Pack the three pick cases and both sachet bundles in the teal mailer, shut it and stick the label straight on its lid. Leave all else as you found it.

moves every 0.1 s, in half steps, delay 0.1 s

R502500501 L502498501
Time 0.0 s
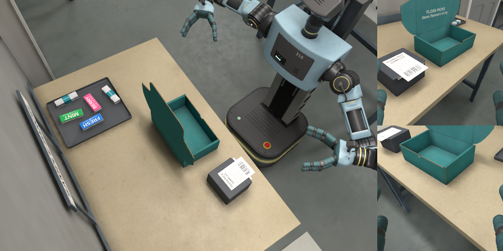C561 R520734486483542411403509522112t519434631i519566631m481566631r481434631e552764585 L609730358407524527526492596112t519566631i519434631m481434631r481566631e687776382

R502494501 L502494501
R502482501e500482500 L502482501e500484500
R501464503e500466500 L501466503e500466500
R501448503e500448500 L501448503e500450500
R501434503e496436498 L501434503e499436497
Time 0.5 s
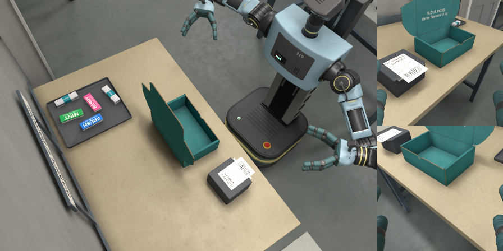C561 R520732485483542411403509522112t519434631i519566631m481566631r481434631e552762585 L609728357407524527525492596112t519566631i519434631m481434631r481566631e687774381

R502432501e496434498 L502430501e499434497
R502430501e496434498 L502430501e499432497
R502436501e500438500 L502436501e500438500
R501436503e500438500 L501436503e500438500
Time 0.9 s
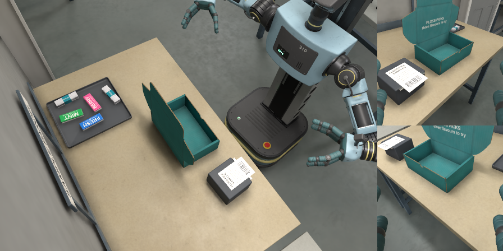C561 R521722485483542411403509522112t519434631i519566631m481566631r481434631e551752585 L609717357407524527525492596112t519566631i519434631m481434631r481566631e687764381

R501440503e502440501 L501440503e500440500
R501448503e504446502 L501446503e501446503
R502464501e505460502 L502462501e500462504
R502480501
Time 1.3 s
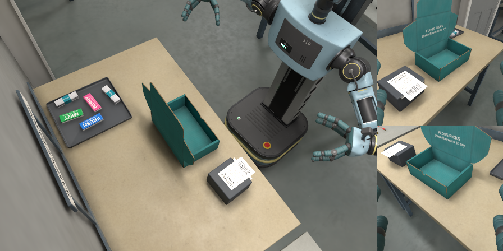C561 R520713486483542411403509522112t519434631i519566631m481566631r481434631e551743585 L609709358407524527525492596112t519566631i519434631m481434631r481566631e687755381

L502492501
hold
hold
B501500500
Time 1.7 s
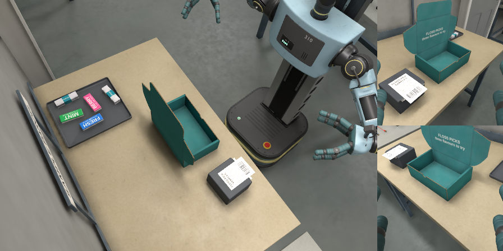C561 R520710485483542411403509523112t519434631i519566631m481566631r481434631e552740585 L609706357407524527526492596112t519566631i519434631m481434631r481566631e687752382

B507498503
B518496508
B532493514
B543491519
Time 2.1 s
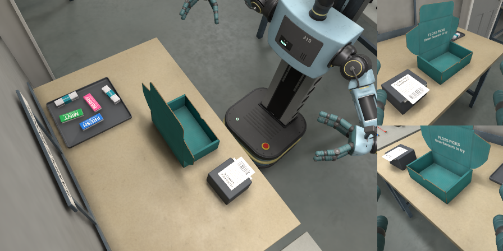C561 R517709482484541410403509521112t519434631i519566631m481566631r481434631e548740583 L608705355406524525524492597112t519566631i519434631m481434631r481566631e686752381

B551490523
B556489524
B557489525
B554489524
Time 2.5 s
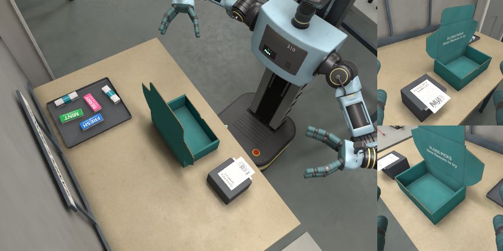C561 R498710461491542410401509514112t519434631i519566631m481566631r481434631e525740566 L596706341405524519517492598112t519566631i519434631m481434631r481566631e674752373

B548491521
B539492517
B527494512
B514497507
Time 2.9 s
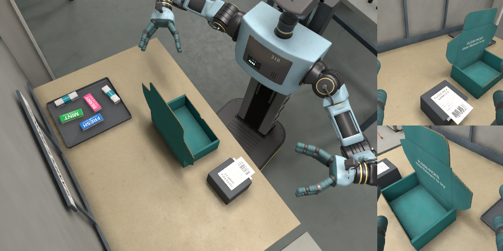C561 R484710444496542409401509509112t519434631i519566631m481566631r481434631e502740548 L589706330404525514512492599112t519566631i519434631m481434631r481566631e664752365

hold
hold
hold
hold
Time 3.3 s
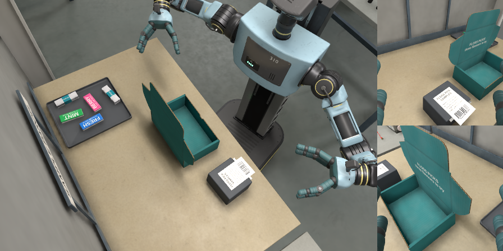C561 R483709442497541409401509508112t519434631i519566631m481566631r481434631e498740544 L589705328404524513511492599112t519566631i519434631m481434631r481566631e663752363

hold
hold
hold
hold
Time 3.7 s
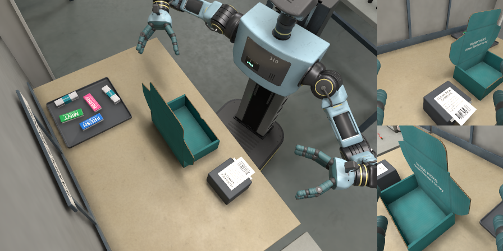C561 R482710441497542409401509508112t519434631i519566631m481566631r481434631e498740544 L588706328404524513511492599112t519566631i519434631m481434631r481566631e662752363

hold
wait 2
R500496500496502494500
R495492498490504478500
R485486494479508454500
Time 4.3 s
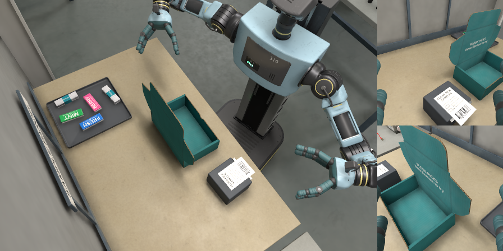C561 R482710441497541409401511508112t519434631i519566631m481566631r481434631e498740544 L588705328404524513511492599112t519566631i519434631m481434631r481566631e662752363

R472478490466512424500
R453470488453516394500
R427462492442520363500e512546492
R394462501431522334500e515556487
